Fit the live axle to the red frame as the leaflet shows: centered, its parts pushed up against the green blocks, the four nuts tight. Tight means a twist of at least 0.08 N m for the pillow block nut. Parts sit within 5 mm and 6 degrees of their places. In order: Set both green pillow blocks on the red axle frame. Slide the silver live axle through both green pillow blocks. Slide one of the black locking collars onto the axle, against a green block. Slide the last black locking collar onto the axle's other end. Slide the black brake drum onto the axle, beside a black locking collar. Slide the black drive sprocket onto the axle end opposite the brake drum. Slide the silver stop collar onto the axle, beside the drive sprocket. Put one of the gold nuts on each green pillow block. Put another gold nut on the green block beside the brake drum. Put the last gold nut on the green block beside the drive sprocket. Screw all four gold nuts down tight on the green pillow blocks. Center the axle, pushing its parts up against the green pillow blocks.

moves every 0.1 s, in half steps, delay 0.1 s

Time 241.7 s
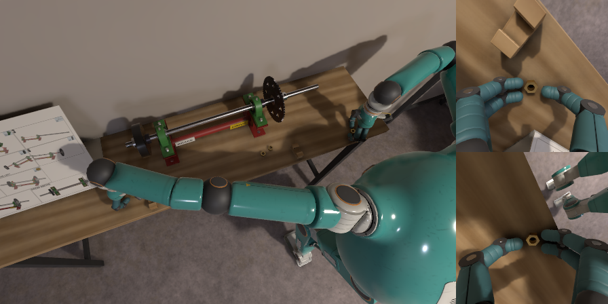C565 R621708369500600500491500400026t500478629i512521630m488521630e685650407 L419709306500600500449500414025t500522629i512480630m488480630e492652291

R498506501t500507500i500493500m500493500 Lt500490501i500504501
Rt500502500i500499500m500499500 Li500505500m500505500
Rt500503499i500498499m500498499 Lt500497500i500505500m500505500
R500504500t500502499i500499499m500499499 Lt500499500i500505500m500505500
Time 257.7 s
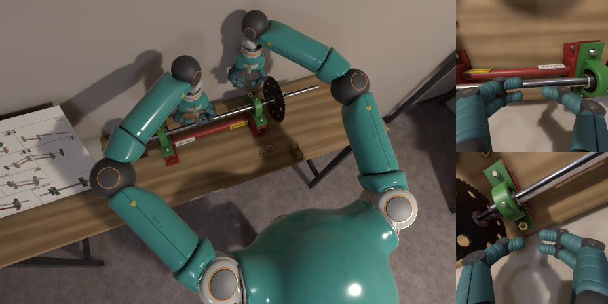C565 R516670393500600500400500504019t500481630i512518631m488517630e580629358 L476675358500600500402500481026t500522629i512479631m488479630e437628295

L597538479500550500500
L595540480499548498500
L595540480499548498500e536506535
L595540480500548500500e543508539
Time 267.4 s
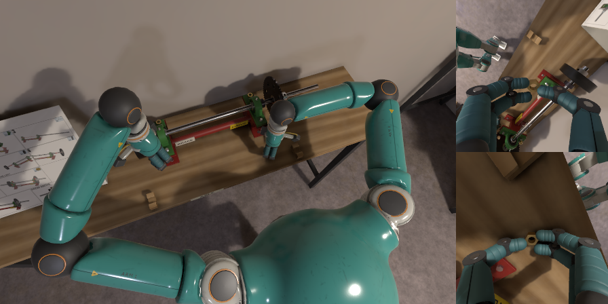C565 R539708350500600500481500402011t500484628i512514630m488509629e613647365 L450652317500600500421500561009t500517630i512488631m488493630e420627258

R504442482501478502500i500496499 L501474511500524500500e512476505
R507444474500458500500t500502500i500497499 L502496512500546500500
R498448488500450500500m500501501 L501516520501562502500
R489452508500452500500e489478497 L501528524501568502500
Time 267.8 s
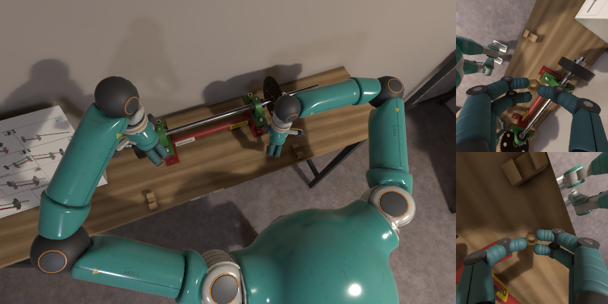C565 R540698347500600500497500400010t500484629i512513631m488509629e613643364 L450648319500600500432500574009t500517630i512488631m488493630e421624260

R485458519501446502500e489480497 L502534526500568500500
R486464521501436502500e484492499 L502538526500568500500
R486466525500430500500e485496501 L502540526500570500500
R484464529500430500500e480496501 L500540527501570502500
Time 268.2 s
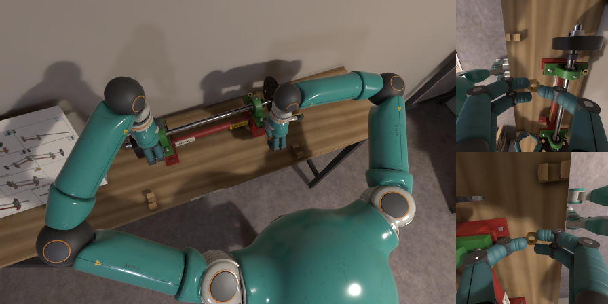C565 R537688350500600500537500407011t500484629i512513631m488510630e611640364 L451655324500600500477500597009t500517630i512488631m488493630e421627263

R482460534503430501500i500496499m500499500 L500538527502570499500
R479456538503430501500t500503498i500496498m500499499 L502538526502570499500
R478454541501430502500 L502538526500570500500
R477454539501430502500t500504498i500495498m500499499e478474493 L502538526501568502500
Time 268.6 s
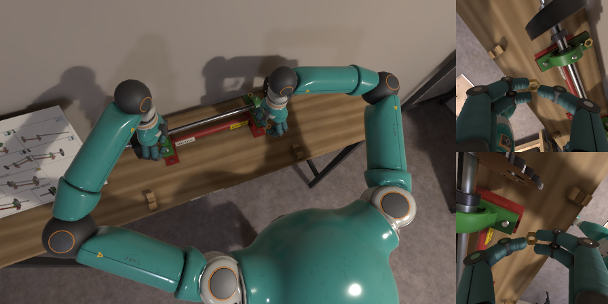C565 R533679358500600500582499443010t500484629i512513631m488509630e605638364 L451664331500600500534500594009t500517630i512488631m488493630e420631268

R480460535501438502500e481462490 L502536526503564501500e501512515
R485468528503452501500m500498500e487464489 L501530520502556499500
R491482518503472501500e494476492 L499518512500534500500
Rt500503499m500499500
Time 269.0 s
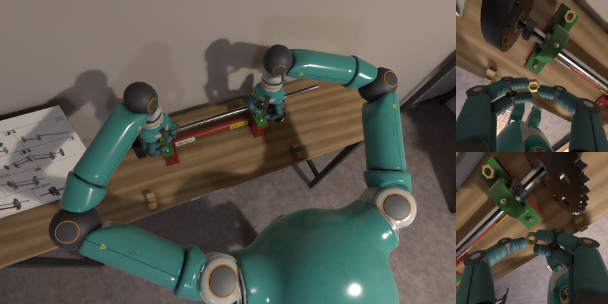C565 R529671364500600500597500477010t500484629i512513631m488509629e602632362 L451670335500600500568500573009t500517630i512488631m488493630e420633271

R500500500t500502500i500495498m500501501
hold
Rt500502499i500496498
Rm500501500
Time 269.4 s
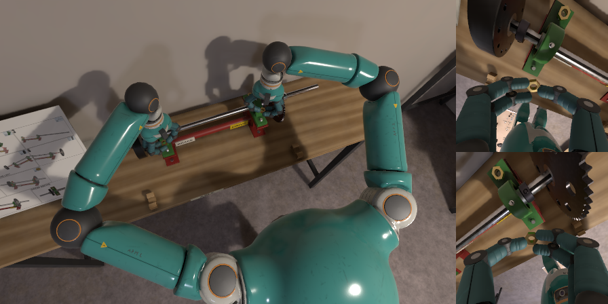C565 R529671365500600500598500482009t500484630i512513631m488508630e602631362 L451672336500600500572500569009t500517630i512488631m488493630e421633271

hold
hold
R496518502 L504516507
R495536503 L505534513
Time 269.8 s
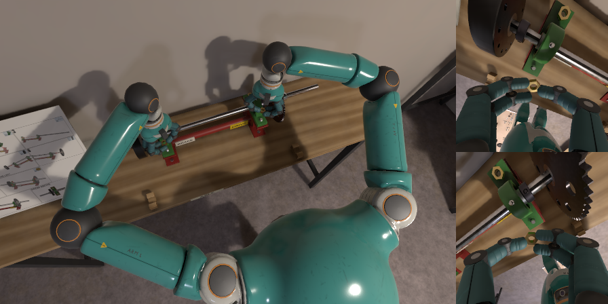C565 R529671365500600500598500482010t500484630i512513631m488509630e602631362 L451671336500600500572500569009t500517630i512488631m488493630e421633271

R496542505 L503540514
R500536504 L500536509
R506532503 L496532502
R508528503 L492530497
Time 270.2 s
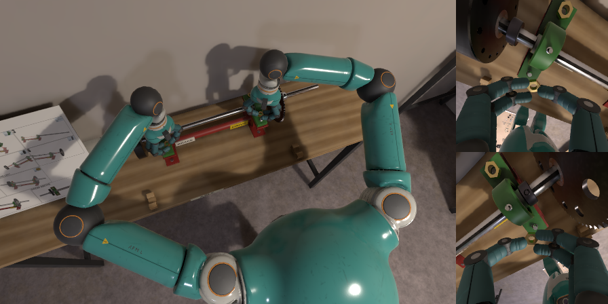C565 R528678366500600500598500482010t500484630i512513631m488509630e602635363 L452679338500600500572500569009t500517630i512488631m488493630e420636273

R508522503 L492524497
R508516503 L492518497
R505512502 L495512498
R503510501 L497510499
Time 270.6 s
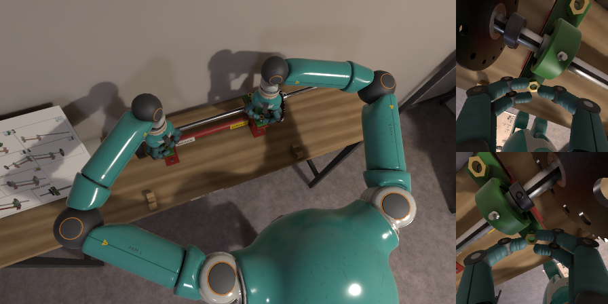C565 R530683366500600500598500482010t500484630i512513631m488509630e604637364 L450684338500600500572500569009t500517630i512488631m488493630e419638271

R500508500
L500504500t500497498i500504498
Lt500496498i500505498m500500499
Rt500504499i500496499m500499500 Lt500495498m500501499
Rt500503499 Lt500496499i500504499
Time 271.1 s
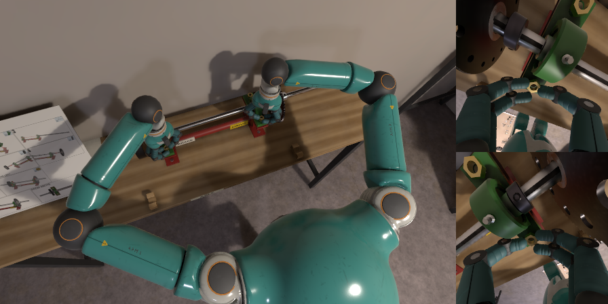C565 R530684367500600500598500481009t500484629i512513631m488509630e605638364 L450685338500600500572500569008t500516630i512488631m488493629e419638271

Rt500501500i500499500 Lt500499500i500501500m500500501
Rt500499500i500501500m500501500 Lt500501500i500499500m500499501
Rt500497500i500502500m500503500 Lt500503500i500498500m500497501
Rt500496500i500504500m500505500 Lt500504500i500496500m500496500
Rm500505500 Lt500505500i500496500m500495500
Rt500498500 Lt500503500i500496500m500495500
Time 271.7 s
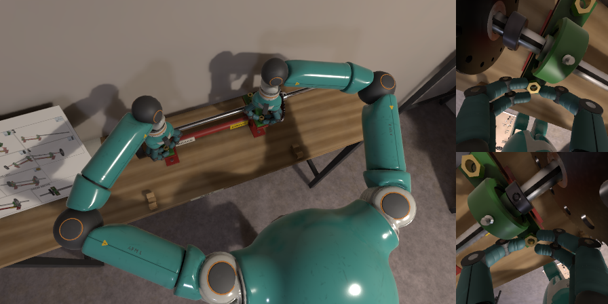C565 R530685367500600500598500482017t500480629i512516631m488512630e604638364 L450686338500600500572500569016t500520630i512485631m488490630e419639271

Rt500501500i500502500m500505501 Lt500499500m500493501
hold
hold
R500498500 L500498500m500498500
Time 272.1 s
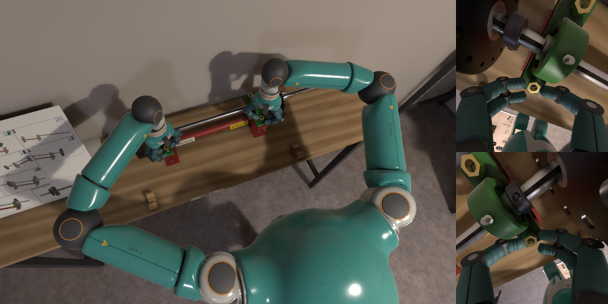C565 R530685366500600500598500482019t500481629i512518631m488517631e604638364 L450686338500600500572500569019t500520630i512483631m488484631e419639271

R500490500 L500490500t500499500
R500482500 L502482499
R496476497 L505476502
R492472497 L508472503
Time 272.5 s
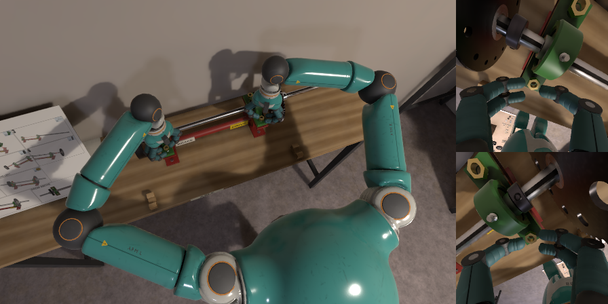C565 R530681366500600500598500482019t500481629i512518631m488517631e604637364 L450682338500600500572500569019t500519630i512483631m488483631e419638271

R489462497 L509464500
R491456496 L507456496
R496456497 L501456493
R504464498 L498466492e503482494
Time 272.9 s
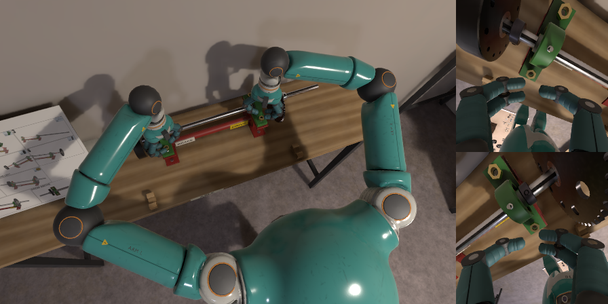C565 R528673366500600500598500482019t500481629i512518631m488517631e601633363 L451674337500600500572500569019t500519630i512483631m488483631e420635272

R503478501 L497480495
hold
hold
hold
hold
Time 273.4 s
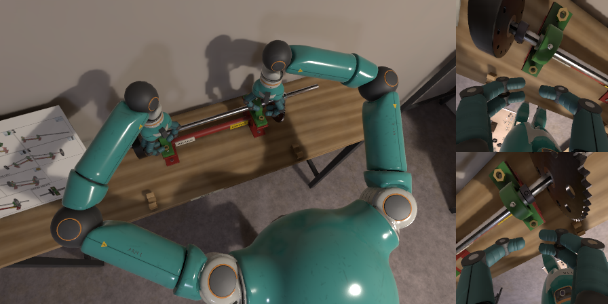C565 R528670366500600500598500481019t500481629i512518631m488517631e601632362 L451671336500600500572500569019t500519630i512483631m488483631e421633271

R499488503500470500500t500497500i500503500m500504500e498492496 L498500505500530500500t500504500i500496500m500496500
R498474505501442502500t500488501i500512499m500512500e500476491 L496498513500558500500t500512500i500488500m500488500
R497470508501432502500t500483505i500520508m500520508e494478492 L493496517500570500500t500517505i500480508m500480508
R498474510501432502500t500480513i500525516m500526516e496482493 L493496517500570500500t500519512i500479514m500479514
